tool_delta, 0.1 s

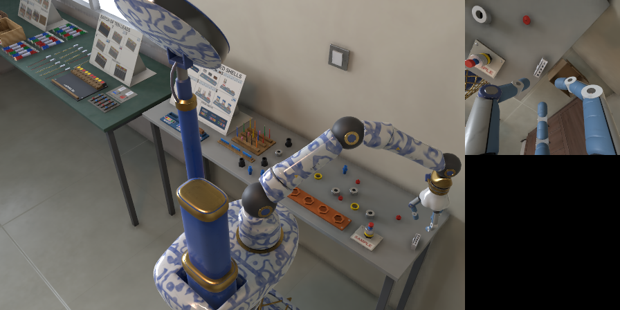R 604 1181 987, -1 100 0, 83 1 -56, 48, tips 0 -32 147, 28 16 146, -27 16 146. Base. Camera 2099, -3 66 75, 100 4 0

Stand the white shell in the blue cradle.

R501497507500500500499t500500500i500500500m500501501 B500500500
